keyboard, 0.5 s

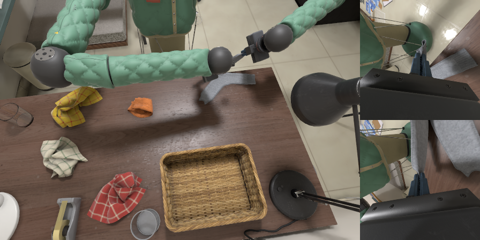R 75 645 515, -22 84 50, 34 55 -77, 3. L 286 643 610, -22 84 50, 34 55 -76, 3. Base. Camera 740, -1 92 40, 100 1 0

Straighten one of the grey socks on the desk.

R> d13 f12 s30 i1 x3 L> d13 f12 s29 i1 j1 x3
